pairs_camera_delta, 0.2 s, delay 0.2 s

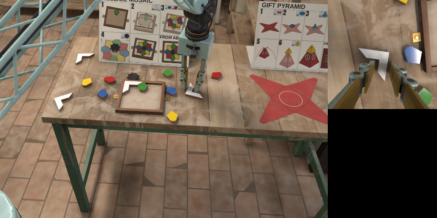R 115 -106 1351, -3 71 70, -94 -25 22, 40. Base. Camera 909, 3 -71 -70

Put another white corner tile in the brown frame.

position x=+0 y=+2 z=+2 rotation rx=+0.2 ry=+0.1 rz=-0.1 grip=-40 | base forward=+0 left=+0 turn_left=+0.0
